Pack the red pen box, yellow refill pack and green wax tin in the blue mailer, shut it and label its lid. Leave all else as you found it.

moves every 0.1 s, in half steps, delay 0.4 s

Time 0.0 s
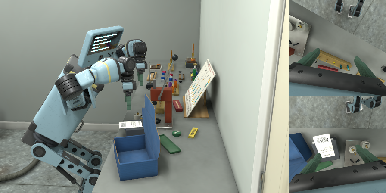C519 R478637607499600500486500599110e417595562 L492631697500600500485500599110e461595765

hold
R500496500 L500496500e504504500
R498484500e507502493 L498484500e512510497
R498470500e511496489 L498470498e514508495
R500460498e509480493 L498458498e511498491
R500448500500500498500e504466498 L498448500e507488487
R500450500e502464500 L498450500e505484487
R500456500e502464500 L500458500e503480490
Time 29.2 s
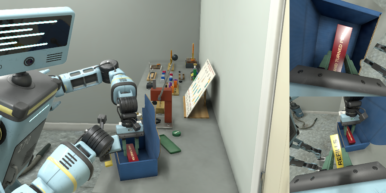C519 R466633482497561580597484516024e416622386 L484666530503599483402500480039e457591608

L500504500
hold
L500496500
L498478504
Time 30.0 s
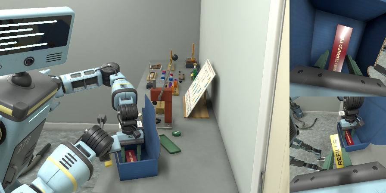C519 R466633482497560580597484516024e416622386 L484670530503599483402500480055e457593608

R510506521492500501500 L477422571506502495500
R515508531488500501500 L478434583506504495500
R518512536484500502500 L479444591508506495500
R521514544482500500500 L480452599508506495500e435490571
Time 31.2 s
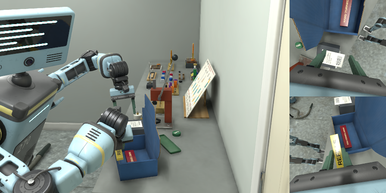C519 R475639502495580560598491520024e438616406 L479634580512599495401512493071e427584644

R523516548480500500500 L600522534511524505500e557494452
R520516542484500500500 L603530522511522505500
R518512536486500501500 L602536512510520503500
R515510527488500501500 L603542502512518501500
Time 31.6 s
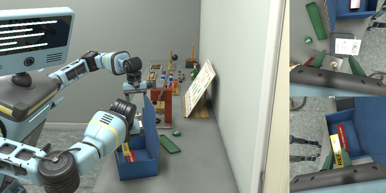C519 R481643513493589546598497521024e447611422 L495635595508600502401507511071e431583641

R510508521490500499500 L602546494512518499500
R505504512 L597550486512516499500
L591550481510514499500
L570542479508510497500
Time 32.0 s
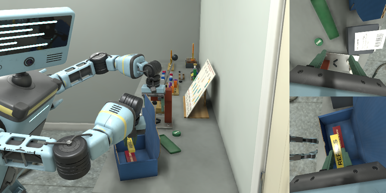C519 R485646521493593535598500521024e451608435 L517642598505600508403502526071e445585627

L549530483506508497500
L527516491
hold
hold
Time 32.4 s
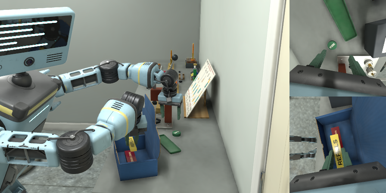C519 R486647522493594533598500521024e451607438 L535652595505599515406500535071e458593607

hold
R502522500 L502516502
R502544502 L503536506
R502564502 L503556510
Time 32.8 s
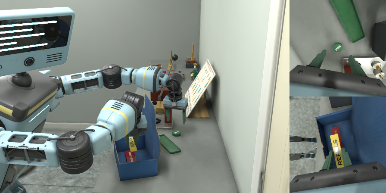C519 R486647522493594533598500521024e451607438 L538654594506599516407500537071e460595602

R502568502 L503562514
R500560502 L503554510
R500542500 L503540506
R500530500 L501532506
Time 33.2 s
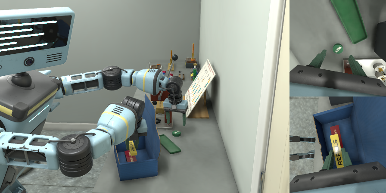C519 R486655522493594533598500521024e451612438 L539661596506599516407500537071e461598602

R500526500 L501526506
R500516500 L500516502
L502504500
hold
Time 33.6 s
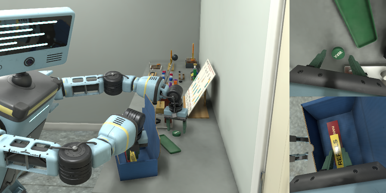C519 R486665523493594533598500521024e450617438 L539671597506599516407500537071e461604601

R500498500500500502516 L500498500500502500468
hold
R500500502500500500500
hold
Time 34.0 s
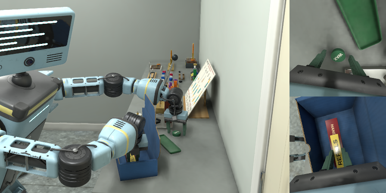C519 R486667523493594533598500521024e450618438 L539673598506599516407500537071e461605600

hold
hold
R500496500 L500498500500498500493
R500480500 L498482498500498500504
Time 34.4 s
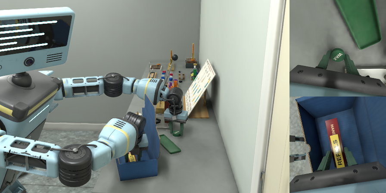C519 R486667523493594533598500521040e450618438 L539673598506599516407500538044e461605600

R500458500 L497462494
R500432498 L495438490
R498418498 L493424487
R498428500 L495432488
R500452500 L495454492
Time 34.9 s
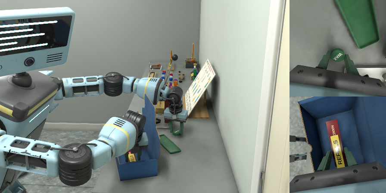C519 R486663523493594533598500521040e450616438 L539669597506598516407500537044e461603601

R502476500 L500478496e498480496
Le498488496
hold
hold
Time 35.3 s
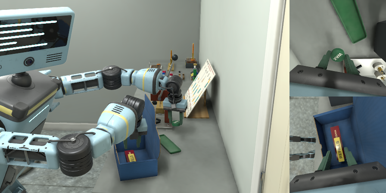C519 R486648523493594533598500521040e451609438 L538655595506598516407500537044e460596603

hold
hold
R496492484498502500500 L488484497500502500500
R494482464496504500500 L474464497498502500500
R490468441494506501500 L457440494496504502500
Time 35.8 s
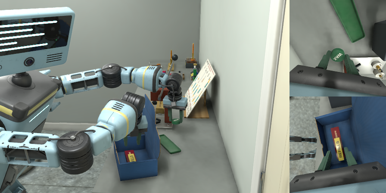C519 R486647523493594533598500521040e451608439 L538654595506599516407500537044e460594602

R486462423492508501500 L445426490494504503500
R487456411492510499500 L438418488494504503500
R485456409490510499500e477466432 L436418486492506503500
R485456409490510501500 L434420483494506503500
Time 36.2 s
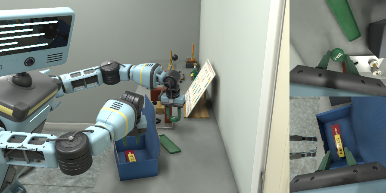C519 R485644516493595531598501518040e450606433 L533647594506599515408500539044e457589609

R487456411490510501500 L432422481494506503500
R487458413490508501500 L427428477494506503500
R485460417490508501500 L425434471494506501500
R489468435492506501500 L420444464496506498500
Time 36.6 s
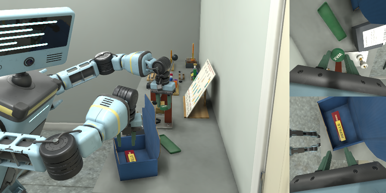C519 R481634496496597525599501510040e445600418 L520630591506599510409501543044e448580620

R494478456494504499500 L417458456498506496500e463476528
R496490480 L418480446498506496500
L423500435500506496500
R500502500 L436520426502506498500
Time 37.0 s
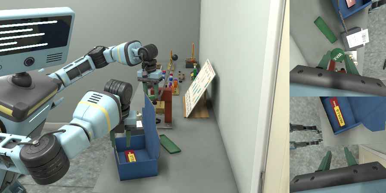C519 R479626479497598519600502504040e439595408 L503616585508600506412504547044e440574628

L448534421506508499500
L457546416508508501500e528486459
L465552415508506501500e535484446
L474556418506506503500
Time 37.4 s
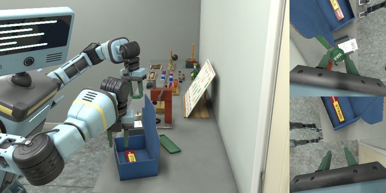C519 R478624477498598518600502504040e438594406 L487614572512599506414507551044e436571630

L480556426506506503500
L488548443506504501500
L492532461504504502500
L496516480502502502500
